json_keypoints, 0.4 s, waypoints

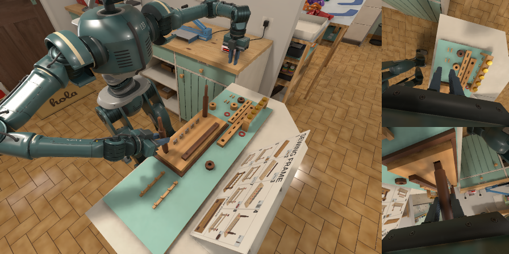R 378 -137 138, 9 86 -50, -99 10 0, 25. L 376 370 241, 0 0 -100, 100 -1 0, 18. Base. Camera 762 -433 712, -43 52 -74, 78 62 -2
{"right": {"points": [367.2, -240.7, 197.8, 400.2, -139.8, 137.6, 355.7, -135.1, 137.7]}, "left": {"points": [375.8, 370.1, 361.3, 395.1, 369.9, 241.4, 356.7, 370.2, 241.3]}, "base": [0.0, 0.0, 0.000]}

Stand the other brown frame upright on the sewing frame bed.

{"right": {"points": [367.4, -241.0, 182.1, 388.3, -138.9, 121.8, 368.0, -136.7, 121.8]}, "left": {"points": [375.3, 369.4, 361.3, 395.1, 369.8, 241.4, 356.7, 370.2, 241.3]}, "base": [-0.3, -0.2, 0.000]}
